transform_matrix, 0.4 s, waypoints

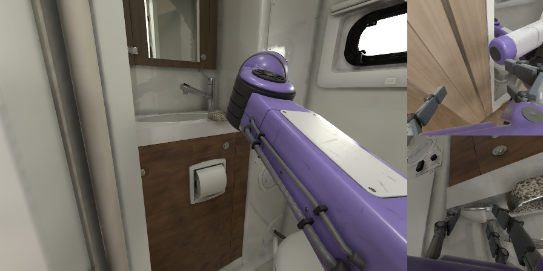R 866 -576 32, 74 -18 -64, 45 84 29, 69. L 306 226 132, 55 -70 -45, -78 -62 0, 128. Camera 259 -45 129, 84 -47 -26, -48 -88 0
right matrix: -0.492 0.452 0.744 0.866 0.505 0.844 -0.179 -0.576 -0.709 0.288 -0.643 0.032; gripper: 0.069
left matrix: 0.284 -0.782 0.555 0.306 -0.353 -0.623 -0.698 0.226 0.892 0.002 -0.453 0.132; gripper: 0.128

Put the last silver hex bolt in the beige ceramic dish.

right matrix: -0.493 0.451 0.744 0.866 0.505 0.845 -0.178 -0.575 -0.708 0.287 -0.645 0.031; gripper: 0.052
